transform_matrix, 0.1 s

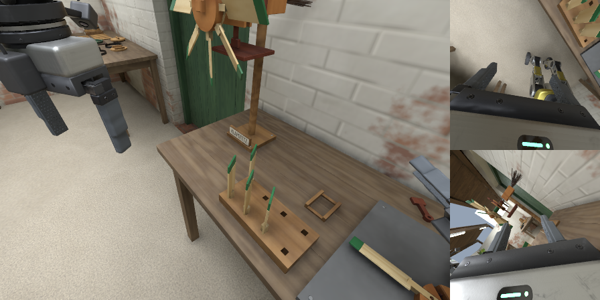R 482 -218 283, 83 53 19, 50 -55 -67, 64. L 277 293 376, 0 0 -100, 0 -100 0, 110. Base. Camera 120 29 540, 73 26 -63, 34 -94 0
right matrix: 0.248 0.504 0.827 0.482 -0.645 -0.551 0.529 -0.218 0.722 -0.665 0.188 0.283; gripper: 0.064
left matrix: 1.000 -0.001 0.001 0.277 -0.001 -1.000 0.001 0.293 0.001 -0.001 -1.000 0.376; gripper: 0.110
base: 0.000 0.000 0.000

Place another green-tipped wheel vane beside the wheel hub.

right matrix: 0.255 0.691 0.677 0.469 -0.464 -0.527 0.712 -0.168 0.849 -0.495 0.186 0.273
left matrix: 1.000 -0.001 0.001 0.277 -0.001 -1.000 0.000 0.294 0.001 0.000 -1.000 0.376
